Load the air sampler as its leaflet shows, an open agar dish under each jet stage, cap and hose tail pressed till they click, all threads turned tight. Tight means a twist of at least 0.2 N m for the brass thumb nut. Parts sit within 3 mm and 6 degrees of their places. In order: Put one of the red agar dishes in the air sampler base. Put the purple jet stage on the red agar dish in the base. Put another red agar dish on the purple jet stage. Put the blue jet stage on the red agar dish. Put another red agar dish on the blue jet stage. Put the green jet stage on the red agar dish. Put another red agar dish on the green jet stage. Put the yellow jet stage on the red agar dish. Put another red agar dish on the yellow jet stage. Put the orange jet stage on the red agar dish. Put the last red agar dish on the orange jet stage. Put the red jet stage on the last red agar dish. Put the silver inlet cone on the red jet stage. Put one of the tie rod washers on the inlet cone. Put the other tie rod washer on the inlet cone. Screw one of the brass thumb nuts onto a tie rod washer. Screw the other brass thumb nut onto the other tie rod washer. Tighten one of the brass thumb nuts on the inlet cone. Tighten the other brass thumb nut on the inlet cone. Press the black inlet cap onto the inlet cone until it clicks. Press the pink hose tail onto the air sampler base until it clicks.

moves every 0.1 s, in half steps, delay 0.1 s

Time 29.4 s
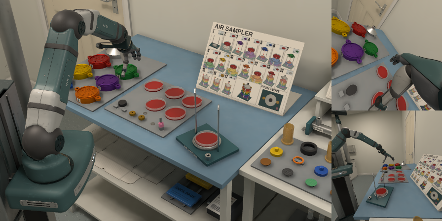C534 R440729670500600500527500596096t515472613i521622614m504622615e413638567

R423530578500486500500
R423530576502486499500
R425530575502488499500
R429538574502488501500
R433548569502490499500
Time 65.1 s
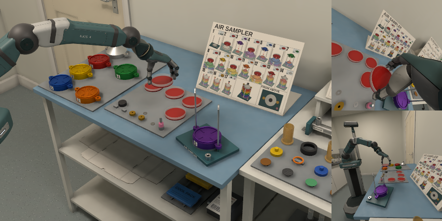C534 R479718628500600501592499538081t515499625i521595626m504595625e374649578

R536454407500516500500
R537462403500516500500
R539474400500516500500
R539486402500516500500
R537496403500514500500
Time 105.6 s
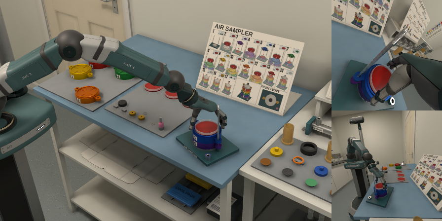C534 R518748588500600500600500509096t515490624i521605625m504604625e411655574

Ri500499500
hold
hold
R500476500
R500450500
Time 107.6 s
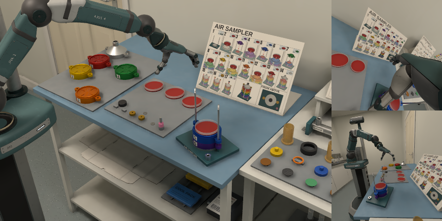C534 R489712633500600500593500538096t516471614i521622614m504622615e387630587

R439528596500482500500
R439528596500480500500
R439530596501480502500
R437530597501482502500
R437530595500482500500
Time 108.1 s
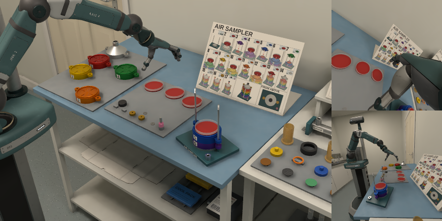C534 R474719657500600500585500553096t516471614i521622614m504622615e383630596

R437528595500480500500
R439528596500480500500
R439530596500482500500
R437530595500482500500
R437528595502482499500
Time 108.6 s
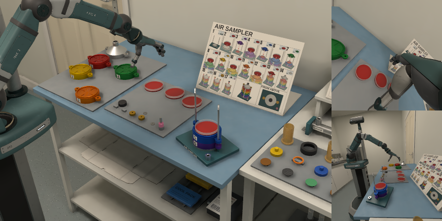C534 R459727681500600499574501567096t516471614i521622614m504622615e381635606

R437528597502482499500
R437530597500482500500
R437530595500482500500
R436528593500484500500
R436530593502484499500
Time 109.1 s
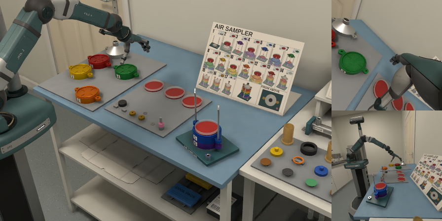C534 R443735705500600499562501578096t516471614i521622614m504622615e379643619

R438536592502484499500
R443546587500484500500
R455564566500488500500
R470580545502494499500
R484572522502498499500
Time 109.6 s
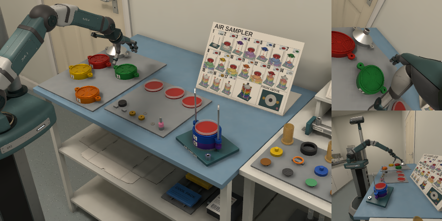C534 R431749724500600499553501585096t516471614i521622614m504622615e377657631

R492554509
R498528501
hold
R499500498
R499500498500500500500
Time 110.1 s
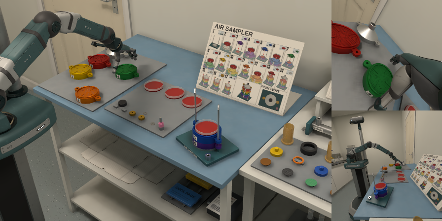C534 R430757726500600500552500585096t516471614i521622614m504622615e378662633

hold
hold
R498518499
R497534497
R497542497
R500534500
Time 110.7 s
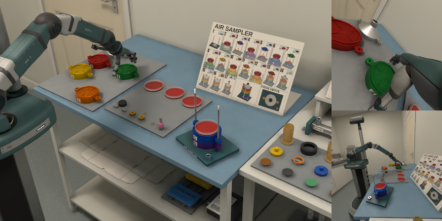C534 R430762725500600500552500585096t516471614i521622614m504622615e378664634

R500520500
R500506500
hold
Rt499504502i500495503m500495503
Rt499505503m500495504
Rt500505503i500496504
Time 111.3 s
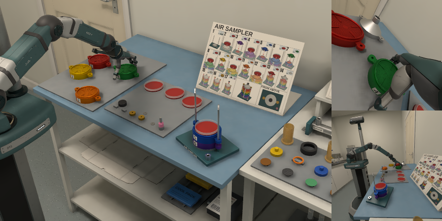C534 R430765725500600500552500585096t515474615i521618616m504619618e379666635

Ri500501500m500496504
R499500498i500502499m500495504
Rt500502501m500494503
Rt500503501i500501499m500498500
Rt500504502m500500499
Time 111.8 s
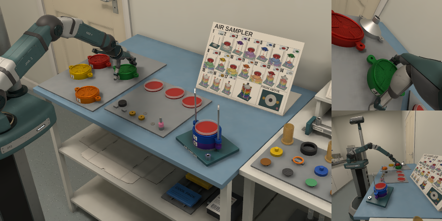C534 R430765725500600500552500585096t515478618i521620616m504613622e379666635

hold
hold
Rt500502501
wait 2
Rt500504501i500495503m500497501
Rt500499500m500495503
Rt500500501i500495504
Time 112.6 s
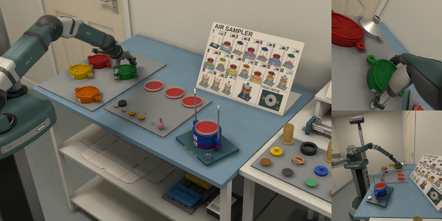C534 R430765725500600500552500585096t515484620i521616618m504612622e379666635

Rt500499500i500496503m500501500
Rt500505502i500495503
Rt500505503i500493504
Ri500499500
Rt500503502
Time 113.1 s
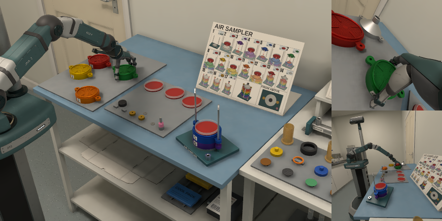C534 R430765725500600500552500585096t515485622i521612621m504613622e379666635

Rt500508503i500492503m500496501
hold
Rt500507502i500491504
Rm500498500
hold
hold
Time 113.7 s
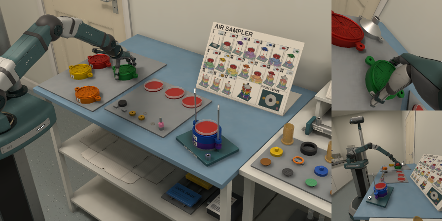C534 R429765725500600500552500585096t515488623i521610622m504609623e379666635

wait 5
Rt501508502i499492503
Rt501509502i499491503
hold
hold
Rt501510503i500491503m500499501
Rt501512503i500490503m500498501
hold
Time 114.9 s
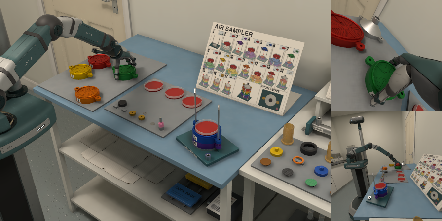C534 R429765725500600500552500585096t515489623i521609622m504608623e379666634

Rt500515503i500489503m500498500
hold
Rt500516503i499488504m500497500
Rt500516503i499487504
Rt500517504i499485505m500496501
hold
Rt501519504i499483505
Rt501522504
hold
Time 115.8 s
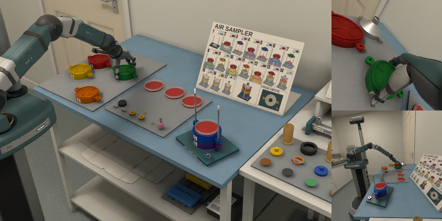C534 R429764725500600500552500585096t515490624i521609622m504607624e379666634

Rt501523504i499482505m501495501
Rt501524504i499481505m501494501
hold
Rt501526504i499480505
Rt501527504i499479505m500493501
Rt501529504
hold
Rt501531503i499477505m500492501
hold
Rt502533503i499476505m500491501
hold
Rt502535503i499475505m501490501
Rt501526503i499481505m501492501
Rt500509502i500494502m500497500
Rt500499500i500501499m500501499
Rt500498499i500503498m500504498
Rt500497499i500505497m500505497
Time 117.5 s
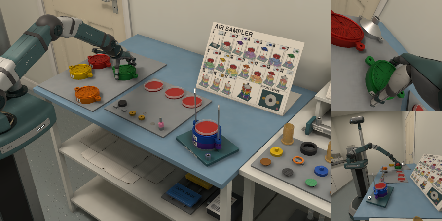C534 R429765725500600500552500585096t515487623i521611621m504609622e379666635

Rt500488494i500516488m500518488
Rt504481488i500516488m500514491
Rt503486491i500507494m500507496
Rt499494495i500498501
Ri500496504
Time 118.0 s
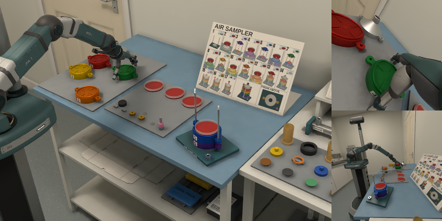C534 R429765725500600500552500585096t517470613i521624611m504623614e379666635

Rt498501501
hold
R500496500
R497480497
R494464494
R493456492
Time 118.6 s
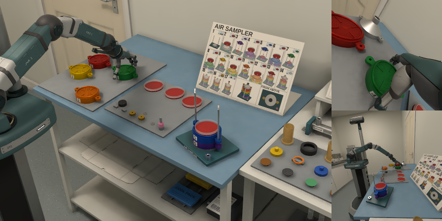C534 R429762725500600500552500585096t515471614i521622614m504622615e378663634

R493460492
R496476495
hold
hold
hold
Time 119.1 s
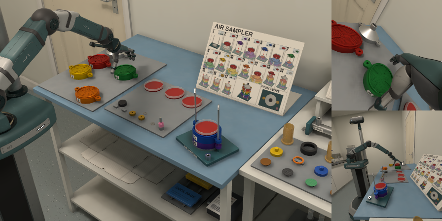C534 R428756724500600500552500585096t515471614i521622614m504622615e377659632

R500512500
R500524500501498498500
R500532500
R500532500
R500528500
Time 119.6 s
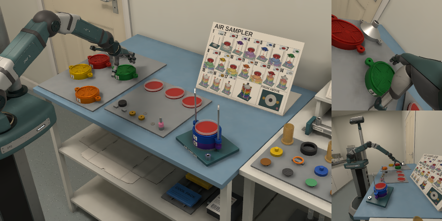C534 R428762724501600500551499586096t515471614i521622614m504622615e378662633

R499524498
R500514500
hold
hold
Rt500504502i500493505m500496504
hold
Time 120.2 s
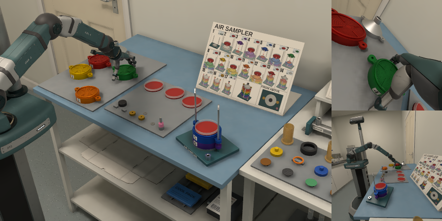C534 R428765724501600500552499586096t515471614i521622614m504622615e378664634

Ri500493505m500495504
Rt500503502i500498501m500494504
Rm500494504
Rt500503501m500494503
Rt500503501m500494503
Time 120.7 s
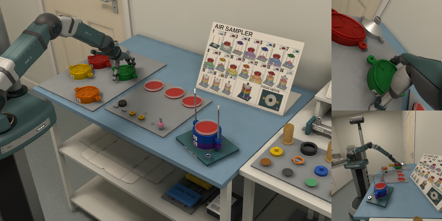C534 R428765724501600500552499586096t515477617i521616618m504613622e378664634

Rt500504502m500499500
hold
Rt500503502
hold
Rt500502501
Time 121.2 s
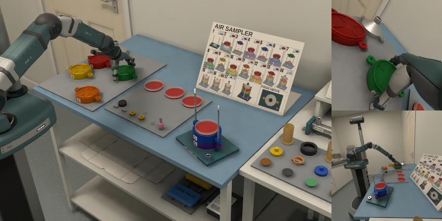C534 R428765724501600500552499586096t515482620i521616618m504612622e378664634

Rt500504502
Rt500504502
Rt500503502
Rt500503502
hold
Rt500505502
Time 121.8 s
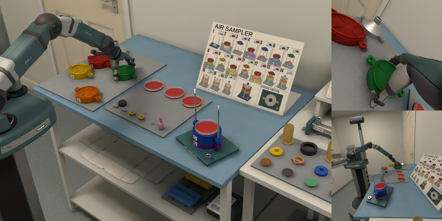C534 R428765724501600500552499586096t515486622i521616618m504612622e378664634

Rt500505502
Ri500496501m500499500
Rt500506501i500495502m500497500
Rt500507502i500493503m500494502
Rt500508502i500494503m500494502
R499500498t500508502i500494503
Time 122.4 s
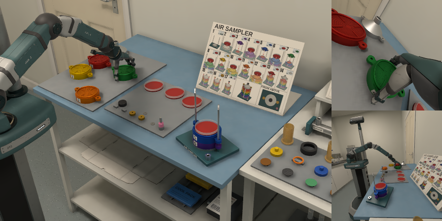C534 R428765724501600501552499586096t515491624i521612620m504610623e378664634

Rt500511503
Rt500511503i499493503m501494502
Rt500513503
hold
Rt500515503i500491503m500493501
Rt500516503i500490503
Rt500517503i500489503m500492501
Rt500518503
Rt500519503i499489503m500491501
hold
Rt500520503i499488504
Rt501522503i499487504m501490502
hold
Rt501524503i499486505m501489502
hold
Rt500525503i499484505m501488502
Rt500526503i499482505m501487502
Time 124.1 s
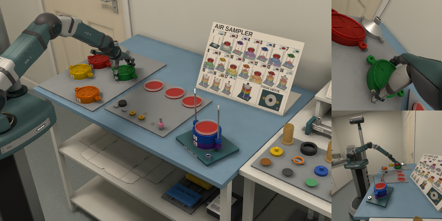C534 R428765724501600501552499586096t515493625i521612621m504610623e378664634

Rt500528503
hold
Rt500531503i500482505m501487502
hold
Rt500533502i499480505m501486502
Rt500534502i499479505m500485502
Rt501535502
R500498500t501536502i499478506m500484502
R500480500
R500456500t501538502i499476506m501483502
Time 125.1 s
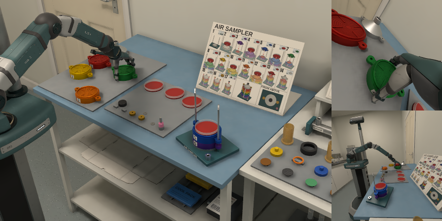C534 R428764724501600500552500586096t515494625i522612621m503610623e378663634

R500424500t501540501
R498404494
R500396479500502500500
R500400458500504500500
R498416434500506500500
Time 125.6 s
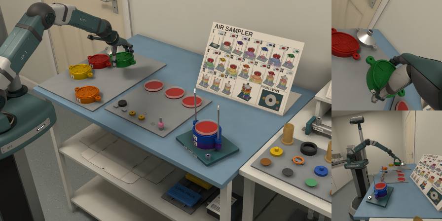C534 R428741719501600501553499585096t515494625i522612621m504611623e374648626

R498430417500508500500
R499442406498508501500
R499444402498508501500
R497446403498510501500
R499446402498510501500
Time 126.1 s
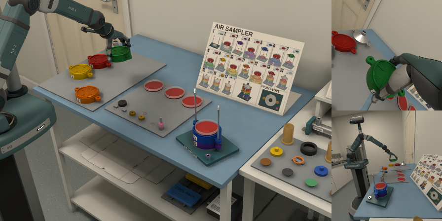C534 R427725696501600501559499581096t515494625i522612621m504611623e368628609

R499446402498512501500
R499446402498512501500
R500448404498512501500
R500452412498512501500
R502462430500510500500
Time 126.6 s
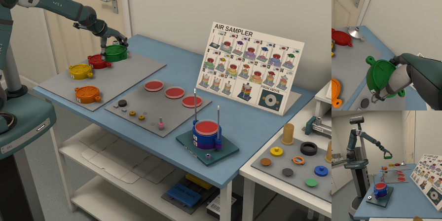C534 R427712672500600501567499574096t515494625i522612621m504611623e358617590

R502474451500506500500
R503486474
hold
R501500498498500501500
hold
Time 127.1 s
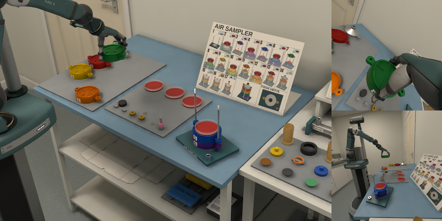C534 R427709665501600500569499572096t515494625i522612621m504611623e355615585

hold
B505500499
Rt502540501i497476505m501482502 B513500498
B524500497
B533500496
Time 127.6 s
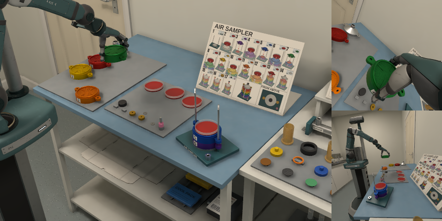C534 R431709662501600500569500572096t515494625i521612620m504610623e359615582

B542500494
R502498499 B549500493
B556500492
B562499492
B567499491
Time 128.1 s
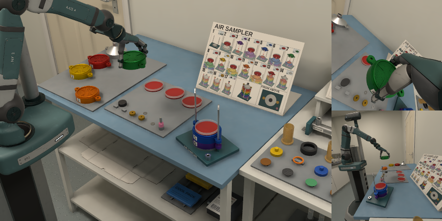C534 R454709643501600500571500570096t516494625i521612620m503610623e380615565

B570499492
B571500493
B572500492
Rt500540501i499476506 B570499491
B568499489
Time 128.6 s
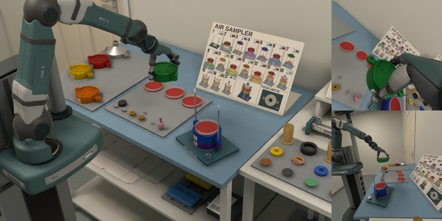C534 R486709616500600500573500568096t516494625i521612620m503610623e409615541

B564499492
B559500494
B552500494
B545500494
B536500494
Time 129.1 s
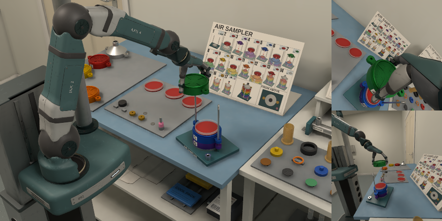C534 R510709593500600500575500566096t515494625i521612620m503611623e432615520

B527500497
B517500498
B508500499
Rt499539501i499476506
hold
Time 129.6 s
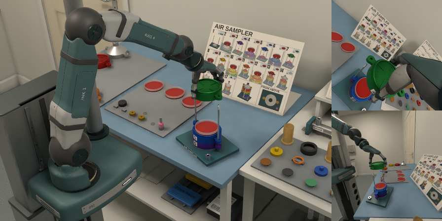C534 R517709587500600500576500565096t515494625i521612620m503611623e438615514

hold
hold
R499512498
R499524496502502499500
R499526496
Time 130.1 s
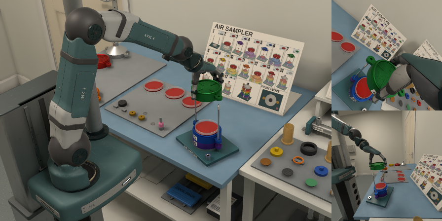C534 R516711587501600500576499565096t514494625i521612620m504611623e439615515

R501520496
R499518498501500498500
R500518500
R500518500500500500500
R499516498
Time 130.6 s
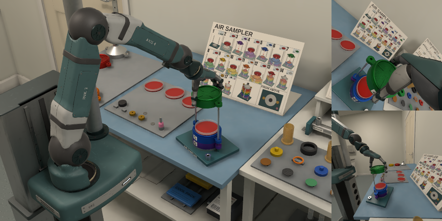C534 R517717587501600501576498565096t514494625i521612620m504611623e440616517

R499510498
hold
Rt502539501m501481502
hold
R498500501
R498508501
R500518500
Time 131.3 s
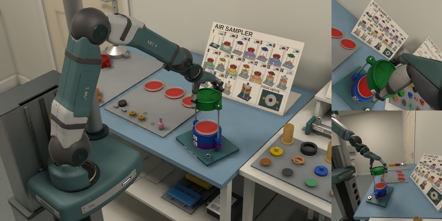C534 R516718587501600501576498565096t515494625i521612620m504611623e441616517

R500530500
R500538500
R500540500
R499542498
R499542498
